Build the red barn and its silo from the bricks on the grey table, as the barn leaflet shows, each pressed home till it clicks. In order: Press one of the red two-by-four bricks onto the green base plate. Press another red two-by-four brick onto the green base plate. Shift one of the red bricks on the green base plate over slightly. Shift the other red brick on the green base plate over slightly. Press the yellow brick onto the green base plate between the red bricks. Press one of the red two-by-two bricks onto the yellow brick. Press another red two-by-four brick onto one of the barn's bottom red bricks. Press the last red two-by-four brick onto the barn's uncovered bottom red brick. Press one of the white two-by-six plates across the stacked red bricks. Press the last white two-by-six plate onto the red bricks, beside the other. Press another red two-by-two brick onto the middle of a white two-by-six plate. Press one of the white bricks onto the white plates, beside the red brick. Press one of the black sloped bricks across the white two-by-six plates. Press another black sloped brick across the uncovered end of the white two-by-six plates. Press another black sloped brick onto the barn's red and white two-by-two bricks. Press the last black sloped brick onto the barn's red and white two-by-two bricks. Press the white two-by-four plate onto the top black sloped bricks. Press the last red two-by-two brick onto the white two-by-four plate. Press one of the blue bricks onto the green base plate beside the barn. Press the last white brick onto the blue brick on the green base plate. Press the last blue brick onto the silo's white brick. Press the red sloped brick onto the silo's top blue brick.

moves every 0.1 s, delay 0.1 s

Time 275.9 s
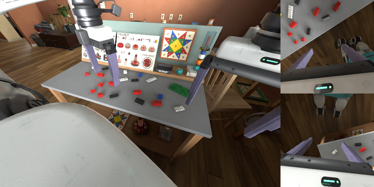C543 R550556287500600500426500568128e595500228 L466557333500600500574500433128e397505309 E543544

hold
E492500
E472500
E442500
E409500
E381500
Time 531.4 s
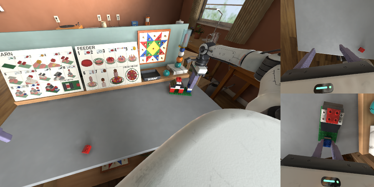C544 R593615390500600500512500599041e607538317 L371590277500600500586500551106e380531203 E463544

R499496500
R498479499500499500500
R493461496500496500500
R477458484500486500500
R459466473500476500508
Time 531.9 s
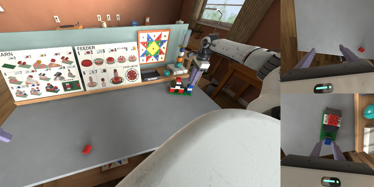C543 R590604388500600501507499600042e608538315 L371590277500600500586500551106e380531203 E463544

R449478467499471500500
R446487464499469500500
R445494463499468500500
R444497463499468500500
R443500462499467500500
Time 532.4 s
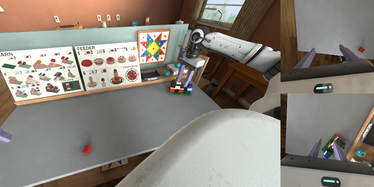C543 R563595370501600501453499588050e611537312 L371590277500600500586500551106e380531203 E463544

R443502462499467500500
R444504463498468501500e483492517 Le501500500
R443506463498468501500e478489520
R443506463499468501500e473487522
R444507462499468500500e467491525
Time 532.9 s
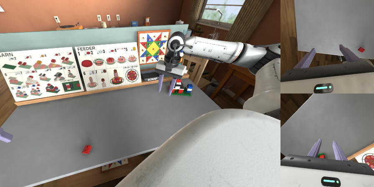C543 R532597350501600501411500546050e603535320 L371591277500600500586500551106e380531203 E463544

R445507463499468500500e460491526
R445509463499468501500e454491525
R445510463499468501500e449492523
R444510463499468501500e444492520
R445510464499468501500
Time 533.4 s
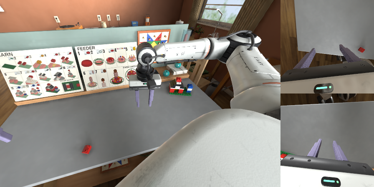C543 R503600330501600501401501487050e580529334 L371590277500600500586500551106e380531203 E463544

R445510464499468501500
R445512464500469501500
R445513464500469501500
R446513465499469501500e435506494
R446513465499469501500e438507489
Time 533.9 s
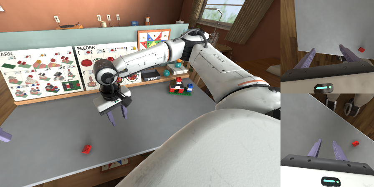C544 R473606310501600500426501433050e545528339 L371590277500600500586500551106e380531203 E463544

R446515465500469501500e439508483
R446516466500469501500
R450516468500471501500
R456516472500475502500
R467515480500482502500
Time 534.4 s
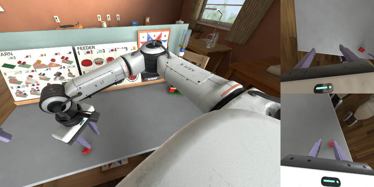C543 R445615291501600500473500404050e512534328 L371590277500600500586500551106e380531203 E463544

R478512488500488501500
R489507495500494501500
hold
hold
hold
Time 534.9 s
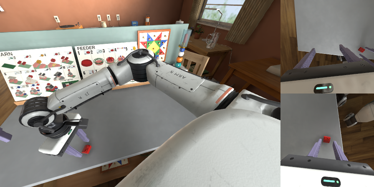C543 R437619286500600500489500401050e502538322 L371590277500600500586500551106e380531203 E463544

hold
hold
R501507501
R503513501500501500500
R502516501
R501515500
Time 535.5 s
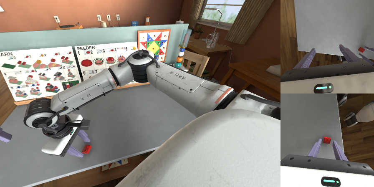C543 R438622287500600500488500401050e503539322 L371590277500600500586500551106e380531203 E463544

R500511500
R500507500500500500460
R500503500500500500460
R500501500500500500460
hold
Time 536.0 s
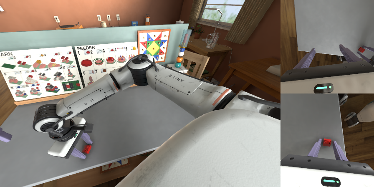C544 R438627287500600500488500401050e502542322 L371590277500600500586500551106e380531203 E463544

R500500501500500500460
R500500500500500500490
R500497500500500500490
R501481501500501500490
R506466505500504500500
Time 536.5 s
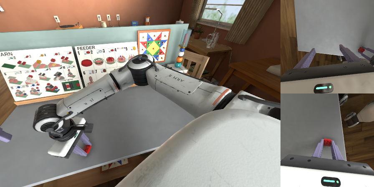C544 R438626287500600500488500401031e502542322 L371590277500600500586500551106e380531203 E463544

R528467518500516500500
R549475532500528499500
R557481537499533499500
R556484537499533499500e561485524
R555486536500532499500
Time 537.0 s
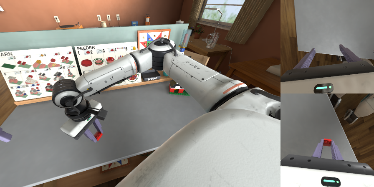C544 R455611299499600500454500411031e521533333 L371590277500600500586500551106e380531203 E463544

R555487535500531499500
R555488535500531498500
R555488536500532498500
R555489536500532499500
R556489536500532499500e565499489
